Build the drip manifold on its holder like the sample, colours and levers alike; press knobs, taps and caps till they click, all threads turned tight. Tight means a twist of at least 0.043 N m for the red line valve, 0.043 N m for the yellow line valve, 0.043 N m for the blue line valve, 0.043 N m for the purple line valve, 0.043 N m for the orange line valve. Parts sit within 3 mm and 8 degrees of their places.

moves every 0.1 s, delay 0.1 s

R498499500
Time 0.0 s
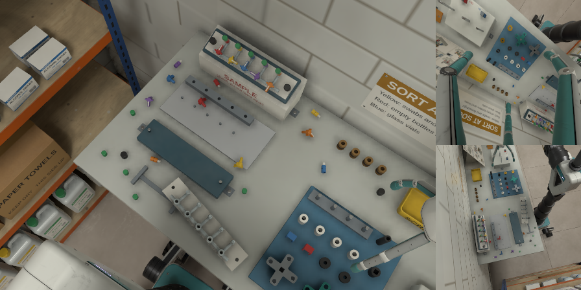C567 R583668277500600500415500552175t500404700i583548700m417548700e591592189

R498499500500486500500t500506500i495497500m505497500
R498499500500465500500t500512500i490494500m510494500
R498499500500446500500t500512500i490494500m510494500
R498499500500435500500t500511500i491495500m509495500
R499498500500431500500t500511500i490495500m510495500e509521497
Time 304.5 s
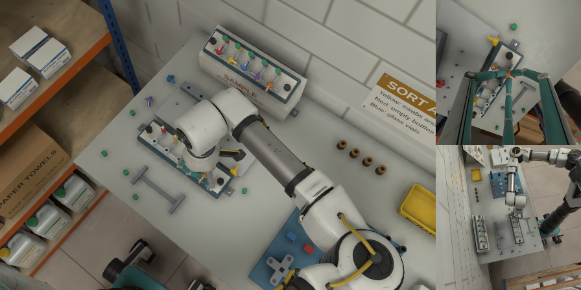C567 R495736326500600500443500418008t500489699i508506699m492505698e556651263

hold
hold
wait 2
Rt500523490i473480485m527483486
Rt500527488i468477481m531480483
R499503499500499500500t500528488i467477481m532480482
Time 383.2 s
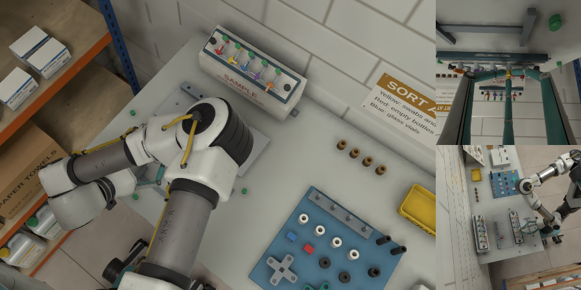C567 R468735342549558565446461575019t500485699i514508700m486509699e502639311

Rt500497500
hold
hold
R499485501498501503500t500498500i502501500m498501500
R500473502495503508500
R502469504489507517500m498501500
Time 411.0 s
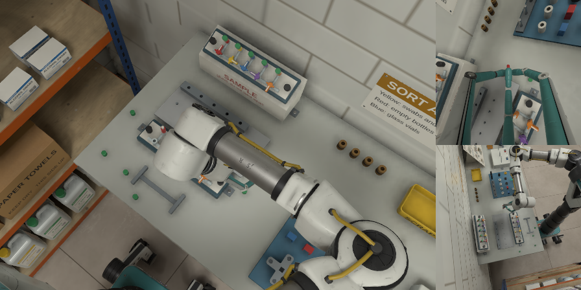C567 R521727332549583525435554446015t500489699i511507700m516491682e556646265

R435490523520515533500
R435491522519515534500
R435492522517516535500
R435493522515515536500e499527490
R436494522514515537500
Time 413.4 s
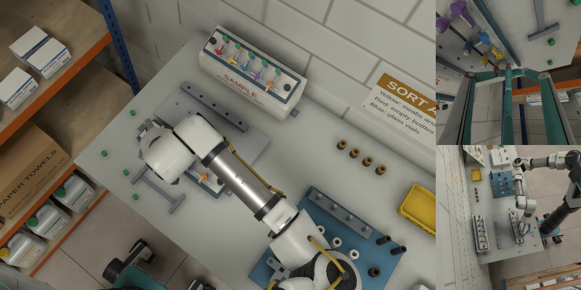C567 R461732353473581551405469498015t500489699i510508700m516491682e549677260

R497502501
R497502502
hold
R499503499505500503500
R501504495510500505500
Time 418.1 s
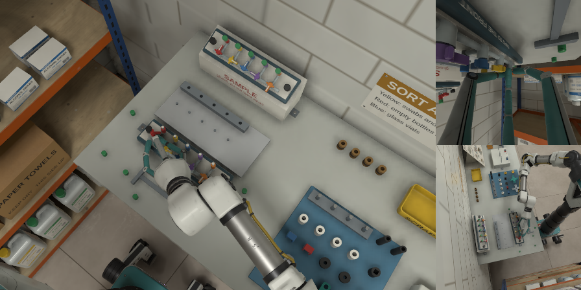C567 R462735351460548578412457482016t500493698i515509700m516491682e551690230

R499508497t500493502
R499507497e498504492
Re498504492
hold
hold
Rt500494501
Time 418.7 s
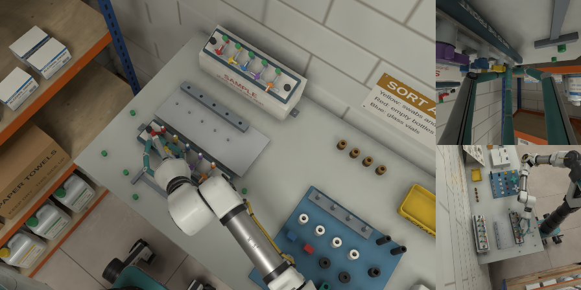C567 R462735351460548578412457482016t500493698i515509700m516491682e551691229

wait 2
Rt500496500i502501500
R499507496t500497499
Rt500497499
Rt500495501
Rt500492503
Rt500492503
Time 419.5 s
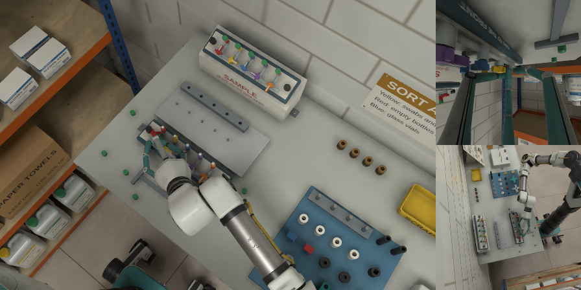C567 R462735351460548578412456482017t500494696i517510700m516491682e551691229

Rt500492503
Rt500492503
hold
Rt500492503
Rt500492503
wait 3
R499506498t500493502
hold
hold
Rt500497499i502501500
hold
Rt500497499
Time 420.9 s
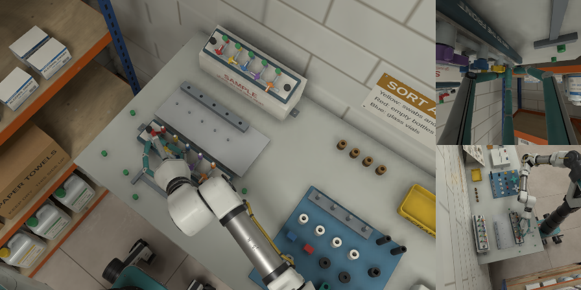C567 R462736351460548578412456482017t500495695i519511700m516491682e550691229

R499505496
Rt500494502
Rt500492503
hold
Rt500492503
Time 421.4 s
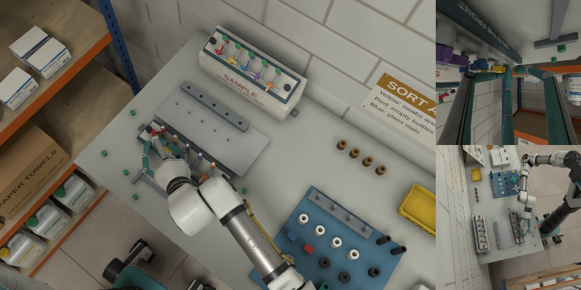C567 R462735351460548578412456482019t500493695i519511700m516491682e551691229

Rt500492503
hold
hold
R500505497t500494502
Rt500494501
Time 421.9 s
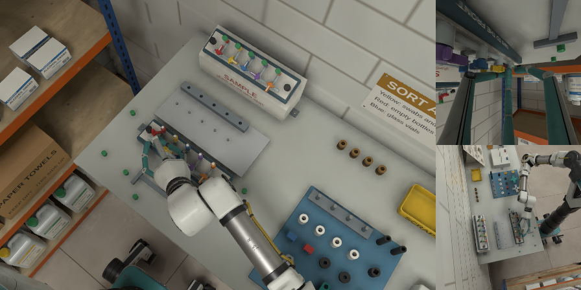C567 R462735351460548578412456482019t500493695i519511700m516491682e551691229

Rt500495501
Rt500495501
Rt500495501
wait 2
R499493497t500493502
R499483497
R499482498t500492503
R498486499t500493502
Rt500493502
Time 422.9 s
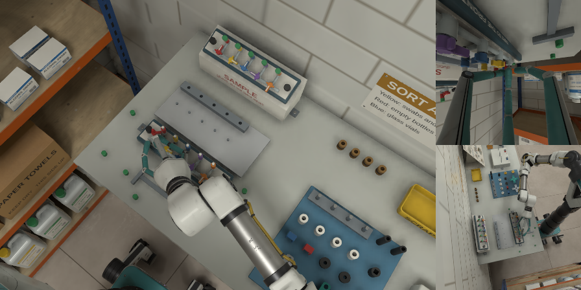C567 R462732350460549578412455483024t500485698i519511700m516491682e551690229

Rt500494501
hold
hold
hold
R498493501496495489500t500503500i497498500m469517518e509482520
R497488503491489478500t500502499i497498499m471516517
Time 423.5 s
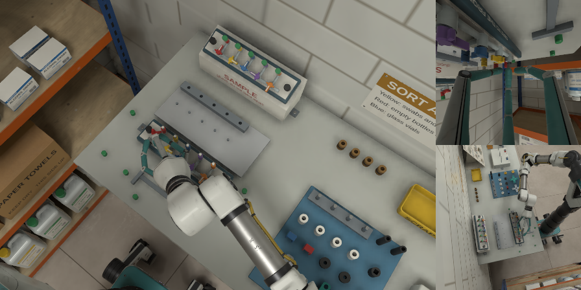C567 R462731350460550577412457482024t500479699i519511700m511494686e552689230

R496484505488484470500t500507498i490494497m482510511
R496487504486481468500t500499500i499500500m492505503
R496489503485479469500t500504499i494497498m503498499
R496490503484478470500t500509497i490494496m510495496e495455566
R496492504483477471500t500513496i486491494m515492494
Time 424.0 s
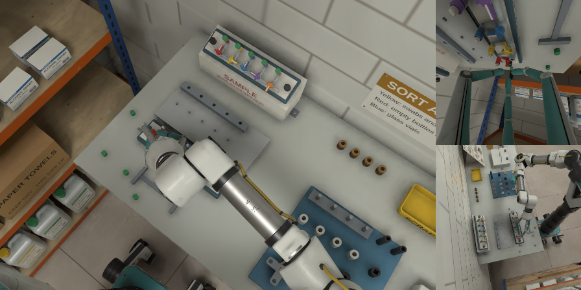C567 R462727351470577557408492463010t500486697i509506697m492504697e553673256

R496493505482475473500t500497502i506503502m493504502
R495494505481474475500i509506504m489507504
R495495505480473477500
R495497505480472479500
R496501505479472481500
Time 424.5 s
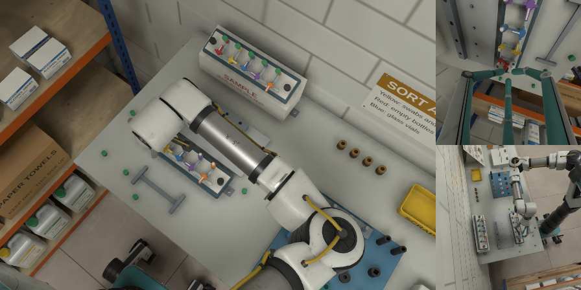C567 R462727351485594529425508434021t500483699i514508699m486508699e543658281

R496506505479473484500
R496511505481475487500
R496518503487482491500
R497520501
R498516499
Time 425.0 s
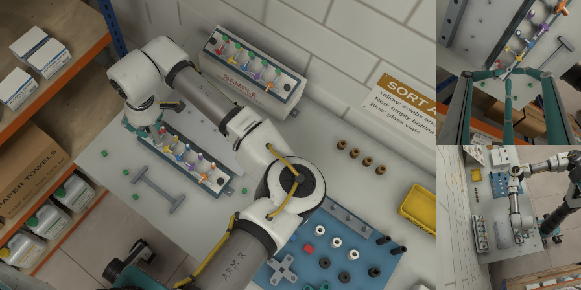C567 R461733351500600500454500411021t500483699i515508699m485508699e530655294

hold
R499503500500500500500
R499501500
hold
hold
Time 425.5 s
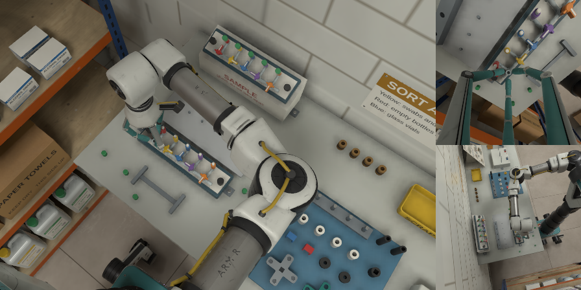C567 R462735351500600500455500411021t500483699i515508699m485508699e530656294

hold
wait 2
R498487500t500494500i506504500m494503500
R498474499500501500500t500488500i510506500m490506500
R498458500500504500500t500488500i511506500m489506500
R498451499500507500500
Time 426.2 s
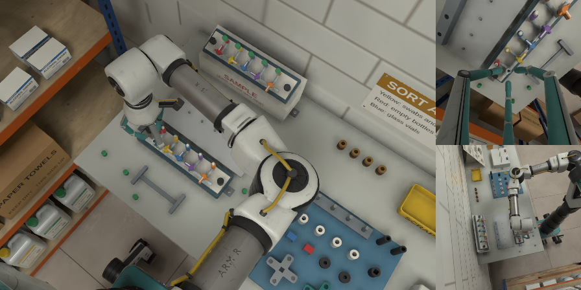C567 R462729351500600500453500412042t500472699i523513699m477513699e530653294

R498461500500507499500
hold
hold
hold
hold
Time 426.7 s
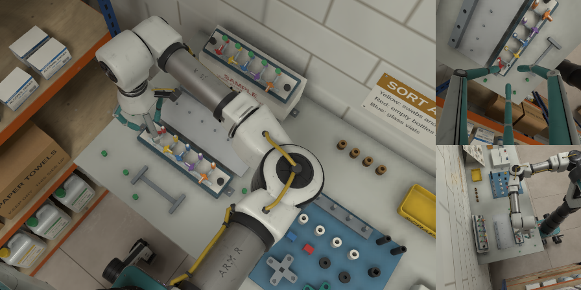C567 R462719351501600500448500415048t500470699i527515699m473515699e530648295

R498499499
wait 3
R496511509490495493500t500502500i498499500m502499500
R493523517480491486500t500508500i493496500m507496500
R490531524474488482500t500512500i490495500m510494500
R489532524472487482500t500501500i499500500m501499500
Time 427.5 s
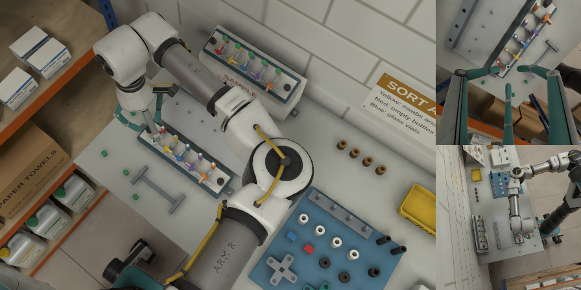C567 R462723353510599487453493412039t500475699i523513699m478513699e515648305

R491524517478490486500t500505499i493496498m507496498
R495513508t500503500i498499500m502499500
R499504502t500504500
Rt500499501i501501501m499501501
Rt500504499i494497499m506497499
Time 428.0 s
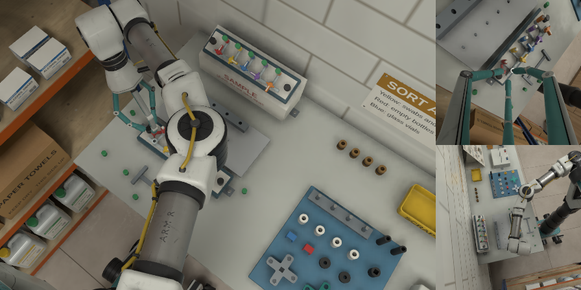C567 R460731358526590467460479411026t500481699i517510699m483509699e495650312

Rt500501500i498499500m502499500
Rt500504499i496498499m504498499
Rt500499501i502501501m498501501
hold
hold
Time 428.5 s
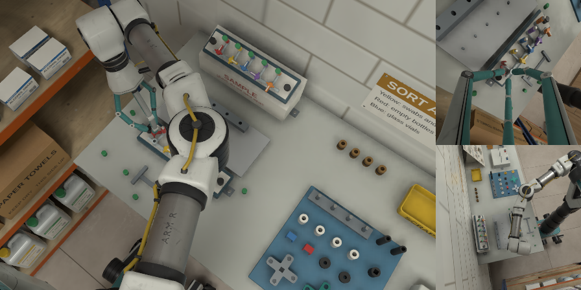C567 R460731358527591467460479411022t500483700i515509699m485509699e495650312

hold
Ri494496499
Ri493496498
Ri493496498
Ri493496497
Ri493496497
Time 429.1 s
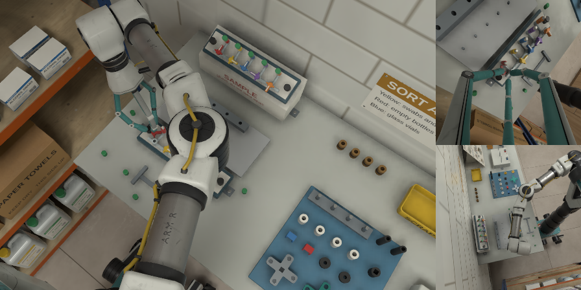C567 R460731358526591467460479411015t500482700i506504697m485509700e495650312

Ri493496497
Ri493496497
Ri493496497
Ri493496497
Ri493496497
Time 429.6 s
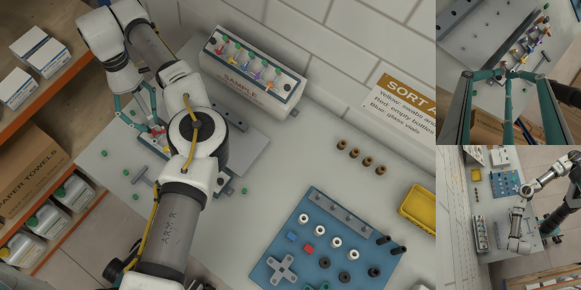C567 R460731358526591467460479411014t500482700i496498692m485509700e495650312

Ri493496496
hold
Ri497498497
Ri498499498
R499503499i498499498
R500509499i498499498
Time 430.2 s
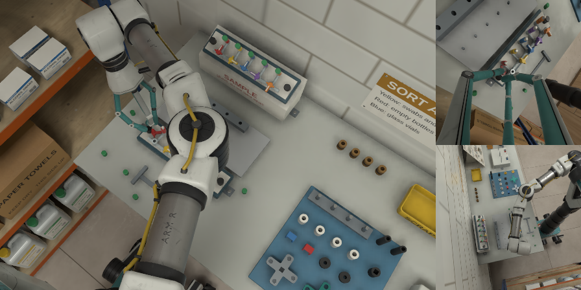C567 R460731358526591467460479411020t500482700i488493687m485509700e495650312

R500514499i498499498
R500515500i498499498
R500512500i498499498
R499507499i499499498
R499503499i499499498
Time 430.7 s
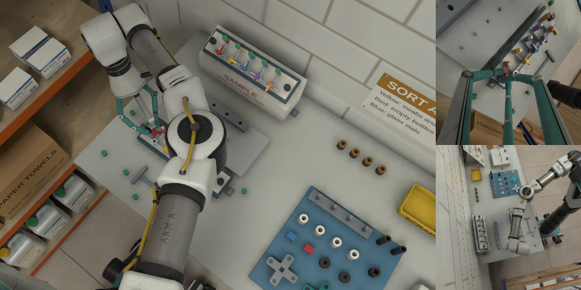C567 R461736358526591467460479411022t500482700i486492684m485509700e495653312

Ri499499498
Ri499499498
hold
Rt500503501m503498501
hold
Rt500504500m504498500
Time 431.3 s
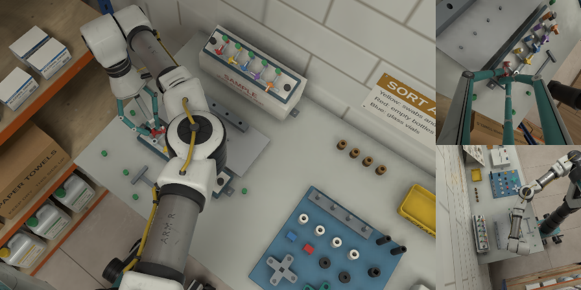C567 R461737358526591467460479411020t500485701i484491681m487507700e495653312

Rt500506499m505497499
R499499499500500499500t500506499m505497499
hold
Rt500503500m503498500
Rt500504499m504497499
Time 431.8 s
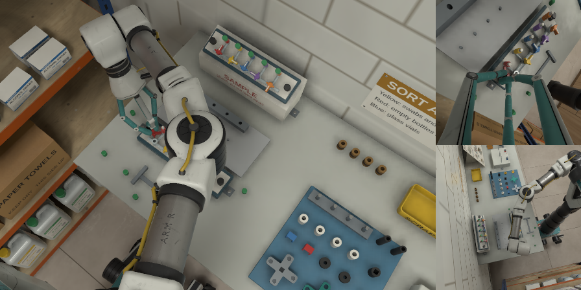C567 R461737358527590467460480411013t500490700i484491681m491506700e494653312

Rt500505499m505496499
Rt500505498m506495498
Rt500505498m505494498
Rt500504498m503493498
hold
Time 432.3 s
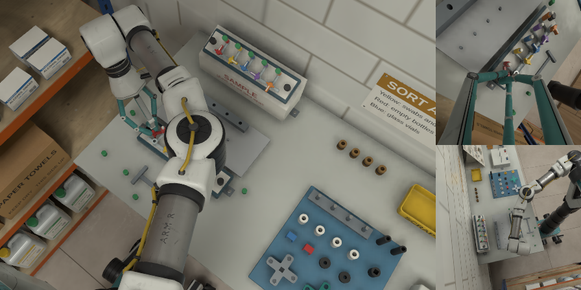C567 R461737358527590467460480411012t500492699i484491681m492506700e494653312

hold
R499485500
R500471499501500500500
R505455497503501500500
R512450492506502500500e533467493
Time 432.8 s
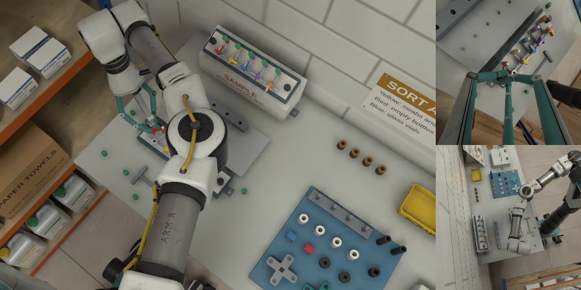C567 R461727358527591469460481410012t500491699i484491681m492505701e497649312

R529461483513506500500
R545480473521509499500
R558495465527512500500
R563502462529513502500
R564504461530513503500
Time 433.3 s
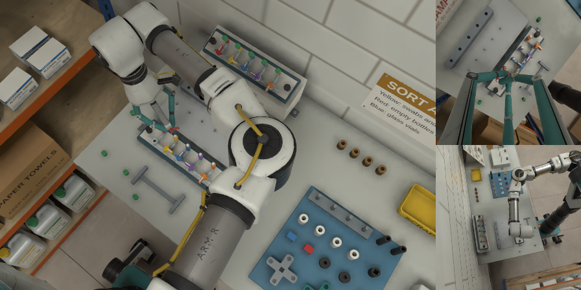C567 R479721350525597493449507414012t500491699i484491681m491505701e529639297

R563506461530513504500
R562506461530513505500
R562507462530513507500
R562507462529513508500
R562507463529512509500
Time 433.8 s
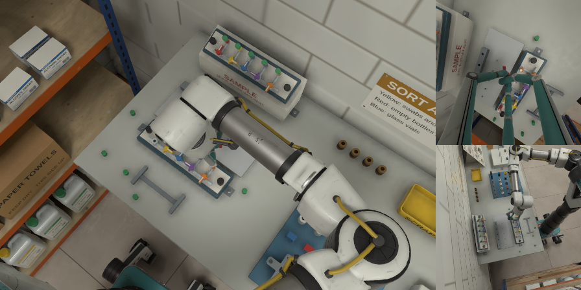C567 R506724338518593531433535435012t500491699i484491681m491505701e560642259

R561510463529512509500e529512372
R559513465528511509500e516508373
R554520468526510509500
R548527472523508509500
R540533476519506508500
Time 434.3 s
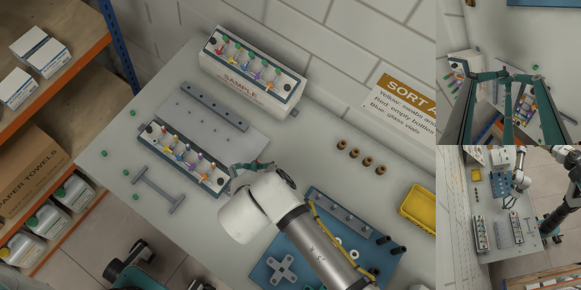C567 R532732326513575564418544465012t500491699i484491681m491505701e567647211

R533536480515505507500
R521534486510503504500
R511530492506501502500
R503520497
hold
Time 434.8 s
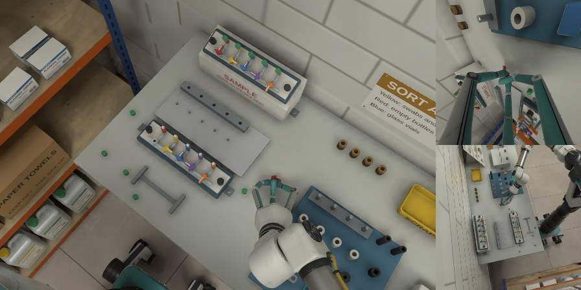C567 R540743322511568572414544472012t500491699i484491681m491505701e565651198

hold
hold
hold
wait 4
R499501500
R499503500
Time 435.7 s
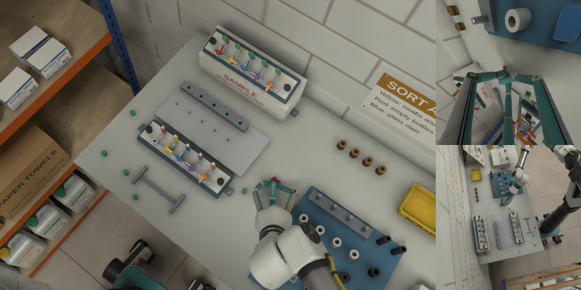C567 R540744322511568573414544472012t500491699i484491681m491505701e565651199

hold
hold
hold
R498499499
hold
hold
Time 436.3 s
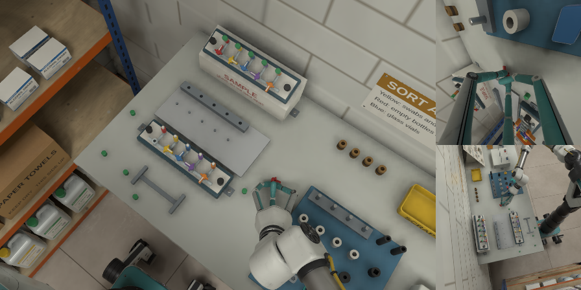C567 R540745322511568573414544472012t500491699i484491681m491505701e565652199

Rt500497499m497502499
R498499500
hold
Rt500496500m495503501
Rt500494501m496502501
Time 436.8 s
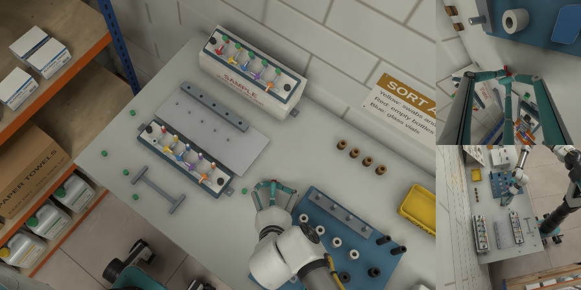C567 R540745322511568573414544472019t500487698i484491681m487508700e565652199

Rm497502500
hold
hold
hold
R498487500
R498477500
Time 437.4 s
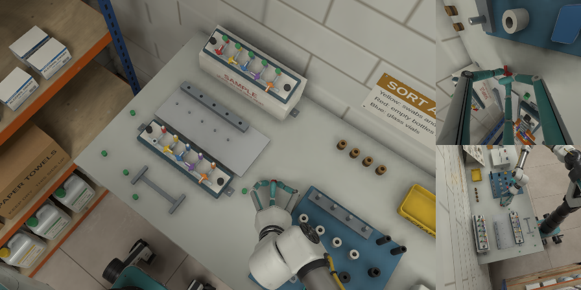C567 R540745322511568572414544472023t500483699i484491681m485509700e565651199

R498477500
Re500492495
hold
hold
hold
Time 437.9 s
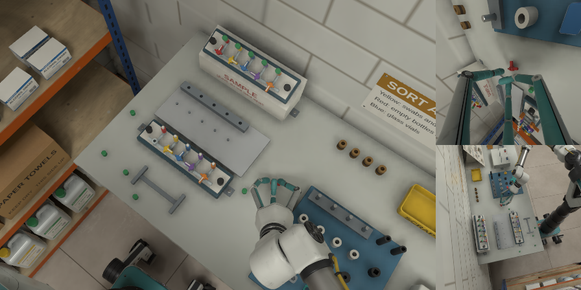C567 R540739322511568573414544472023t500483699i484491681m485509700e565649197

hold
R500495504488497496500t500497500i534520518m497501500
R501490508475492493500
R500487513465488491500
R498489514461485491500t500499500e510481569
